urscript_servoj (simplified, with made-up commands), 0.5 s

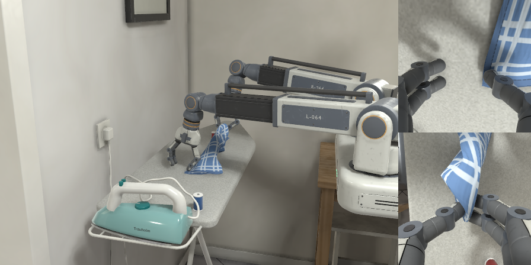R joints 19 96 91 20 -92 -21, 571 -260 990, 16 31 -94, 98 3 18, 0, tips 0 -7 143, 12 10 146, -12 9 146. L joints -21 87 193 -4 -74 13, 682 -55 905, 24 -3 -97, -96 13 -24, 45, tips 0 31 145, 12 -30 146, -12 -30 146. Torso joints 659. Camera 209 1355 1451, 27 -92 -28, -96 -28 0
right: servoj([0.3325, 1.6703, 0.091, 0.3550, -1.6115, -0.3678])
right: rq_move(255)
right: set_thumb([0.000, -0.007, 0.143])
right: set_index([0.012, 0.010, 0.146])
right: set_middle([-0.012, 0.009, 0.146])
left: servoj([-0.3630, 1.5267, 0.193, -0.0620, -1.2872, 0.2355])
left: rq_move(165)
left: set_thumb([0.000, 0.031, 0.145])
left: set_index([0.012, -0.030, 0.146])
left: set_middle([-0.012, -0.030, 0.146])
set_torso([0.659])

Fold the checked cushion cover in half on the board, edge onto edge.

right: servoj([0.3308, 1.6224, 0.092, 0.3722, -1.3939, -0.3828])
right: set_thumb([0.000, 0.002, 0.138])
right: set_index([0.012, 0.000, 0.142])
right: set_middle([-0.012, 0.000, 0.142])
left: servoj([-0.3629, 1.5239, 0.192, -0.0637, -1.2810, 0.2341])
left: rq_move(159)
left: set_thumb([0.000, 0.035, 0.146])
left: set_middle([-0.012, -0.031, 0.146])
